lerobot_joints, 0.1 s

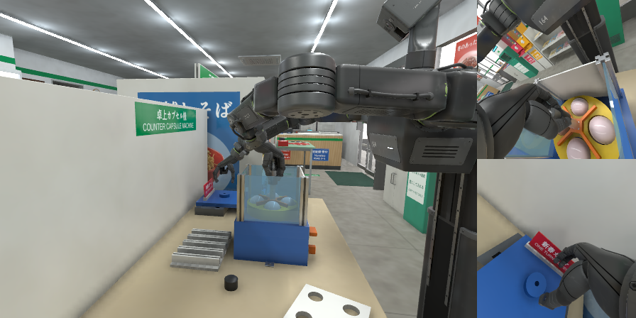R joints 95 49 -123 75 74 -30 42, 645 -345 880, 1 0 -100, 100 0 1, 58, tips 13 4 105, 19 74 105, 5 75 105, -8 33 56, -18 33 50. L joints 94 23 -101 90 131 -73 -84, 425 -1 977, 0 0 -100, 79 62 0, 17, tips 22 -26 103, 17 -57 105, 2 -54 105, -11 -52 102, -23 -54 92. Torso joints 726. Base. Camera 412 766 1142, 15 -98 -14, -99 -15 1
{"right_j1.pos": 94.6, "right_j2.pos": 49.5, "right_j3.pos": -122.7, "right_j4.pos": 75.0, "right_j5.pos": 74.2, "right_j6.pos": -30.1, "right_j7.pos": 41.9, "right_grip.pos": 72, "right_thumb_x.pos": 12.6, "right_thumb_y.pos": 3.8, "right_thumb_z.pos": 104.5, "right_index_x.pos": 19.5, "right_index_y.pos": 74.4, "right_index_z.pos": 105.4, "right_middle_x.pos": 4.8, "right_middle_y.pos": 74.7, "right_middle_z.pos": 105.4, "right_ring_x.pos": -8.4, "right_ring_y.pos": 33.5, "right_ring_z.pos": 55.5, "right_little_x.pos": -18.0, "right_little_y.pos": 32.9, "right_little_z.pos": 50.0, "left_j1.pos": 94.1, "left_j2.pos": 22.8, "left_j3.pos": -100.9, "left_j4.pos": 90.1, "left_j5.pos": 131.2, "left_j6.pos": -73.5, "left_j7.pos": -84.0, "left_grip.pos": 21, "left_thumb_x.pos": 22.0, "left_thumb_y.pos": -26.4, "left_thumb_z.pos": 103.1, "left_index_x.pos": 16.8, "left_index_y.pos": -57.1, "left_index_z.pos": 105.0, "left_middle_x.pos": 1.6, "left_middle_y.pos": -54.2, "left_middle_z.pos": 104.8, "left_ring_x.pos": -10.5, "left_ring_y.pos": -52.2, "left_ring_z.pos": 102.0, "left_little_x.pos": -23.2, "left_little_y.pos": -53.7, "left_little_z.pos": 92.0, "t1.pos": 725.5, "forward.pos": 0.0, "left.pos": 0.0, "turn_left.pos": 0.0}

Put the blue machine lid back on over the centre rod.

{"right_j1.pos": 93.3, "right_j2.pos": 49.0, "right_j3.pos": -122.7, "right_j4.pos": 73.9, "right_j5.pos": 74.5, "right_j6.pos": -28.9, "right_j7.pos": 41.2, "right_grip.pos": 72, "right_thumb_x.pos": 12.7, "right_thumb_y.pos": 3.6, "right_thumb_z.pos": 104.4, "right_index_x.pos": 19.4, "right_index_y.pos": 73.9, "right_index_z.pos": 105.3, "right_middle_x.pos": 4.7, "right_middle_y.pos": 74.9, "right_middle_z.pos": 105.4, "right_ring_x.pos": -8.5, "right_ring_y.pos": 33.4, "right_ring_z.pos": 55.5, "right_little_x.pos": -17.8, "right_little_y.pos": 32.9, "right_little_z.pos": 50.1, "left_j1.pos": 94.3, "left_j2.pos": 22.6, "left_j3.pos": -101.0, "left_j4.pos": 90.2, "left_j5.pos": 131.2, "left_j6.pos": -73.8, "left_j7.pos": -83.7, "left_grip.pos": 2, "left_thumb_x.pos": 12.5, "left_thumb_y.pos": -64.6, "left_thumb_z.pos": 79.9, "left_index_x.pos": 16.8, "left_index_y.pos": -31.6, "left_index_z.pos": 94.0, "left_middle_x.pos": 4.0, "left_middle_y.pos": -41.8, "left_middle_z.pos": 99.0, "left_ring_x.pos": -10.6, "left_ring_y.pos": -53.0, "left_ring_z.pos": 102.1, "left_little_x.pos": -23.1, "left_little_y.pos": -54.4, "left_little_z.pos": 92.0, "t1.pos": 725.6, "forward.pos": -0.1, "left.pos": 0.1, "turn_left.pos": 0.0}
